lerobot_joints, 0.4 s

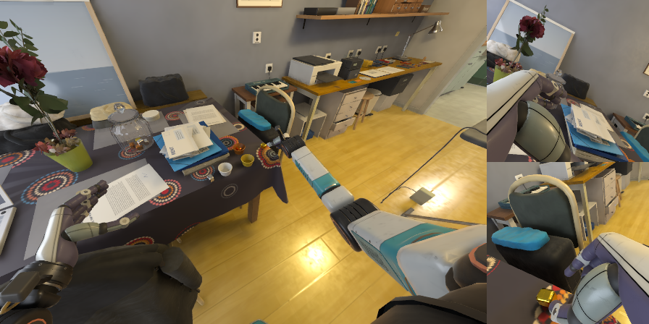R joints 26 29 -7 72 7 -39 93, 684 -418 69, 70 34 -63, 40 -92 -5, 20, tips 15 21 122, 15 74 123, 6 36 87, -8 31 78, -18 32 70. L joints -21 24 4 142 25 -29 67, 418 159 253, 57 -76 -30, -82 -50 -28, 93, tips 15 10 122, 21 -103 119, 4 -105 123, -13 -106 119, -28 -101 98. Torso joints 417. Camera 121 -31 570, 67 -27 -69, -38 -93 0
{"right_j1.pos": 26.0, "right_j2.pos": 28.9, "right_j3.pos": -6.8, "right_j4.pos": 72.0, "right_j5.pos": 7.0, "right_j6.pos": -39.4, "right_j7.pos": 92.6, "right_grip.pos": 21, "right_thumb_x.pos": 15.0, "right_thumb_y.pos": 20.6, "right_thumb_z.pos": 121.7, "right_index_x.pos": 15.3, "right_index_y.pos": 74.5, "right_index_z.pos": 122.6, "right_middle_x.pos": 6.2, "right_middle_y.pos": 36.3, "right_middle_z.pos": 86.9, "right_ring_x.pos": -8.4, "right_ring_y.pos": 31.1, "right_ring_z.pos": 77.9, "right_little_x.pos": -18.4, "right_little_y.pos": 31.9, "right_little_z.pos": 70.5, "left_j1.pos": -21.4, "left_j2.pos": 24.4, "left_j3.pos": 4.2, "left_j4.pos": 142.5, "left_j5.pos": 25.3, "left_j6.pos": -29.4, "left_j7.pos": 67.4, "left_grip.pos": 100, "left_thumb_x.pos": 15.0, "left_thumb_y.pos": 9.7, "left_thumb_z.pos": 122.0, "left_index_x.pos": 21.3, "left_index_y.pos": -103.4, "left_index_z.pos": 119.1, "left_middle_x.pos": 4.0, "left_middle_y.pos": -104.9, "left_middle_z.pos": 122.9, "left_ring_x.pos": -12.6, "left_ring_y.pos": -105.6, "left_ring_z.pos": 119.4, "left_little_x.pos": -28.4, "left_little_y.pos": -101.5, "left_little_z.pos": 98.4, "t1.pos": 417.4}

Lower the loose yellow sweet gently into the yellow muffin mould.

{"right_j1.pos": 32.9, "right_j2.pos": 24.2, "right_j3.pos": -8.6, "right_j4.pos": 56.8, "right_j5.pos": 3.7, "right_j6.pos": -30.3, "right_j7.pos": 91.6, "right_grip.pos": 22, "right_thumb_x.pos": 15.1, "right_thumb_y.pos": 20.0, "right_thumb_z.pos": 121.7, "right_index_x.pos": 15.2, "right_index_y.pos": 75.0, "right_index_z.pos": 122.6, "right_middle_x.pos": 6.2, "right_middle_y.pos": 36.1, "right_middle_z.pos": 86.2, "right_ring_x.pos": -8.4, "right_ring_y.pos": 31.0, "right_ring_z.pos": 77.1, "right_little_x.pos": -17.9, "right_little_y.pos": 32.3, "right_little_z.pos": 70.4, "left_j1.pos": -21.4, "left_j2.pos": 24.4, "left_j3.pos": 4.2, "left_j4.pos": 142.5, "left_j5.pos": 25.3, "left_j6.pos": -29.4, "left_j7.pos": 67.4, "left_grip.pos": 100, "left_thumb_x.pos": 15.0, "left_thumb_y.pos": 9.7, "left_thumb_z.pos": 122.0, "left_index_x.pos": 21.3, "left_index_y.pos": -103.4, "left_index_z.pos": 119.1, "left_middle_x.pos": 4.0, "left_middle_y.pos": -104.9, "left_middle_z.pos": 122.9, "left_ring_x.pos": -12.6, "left_ring_y.pos": -105.6, "left_ring_z.pos": 119.4, "left_little_x.pos": -28.4, "left_little_y.pos": -101.5, "left_little_z.pos": 98.4, "t1.pos": 417.4}
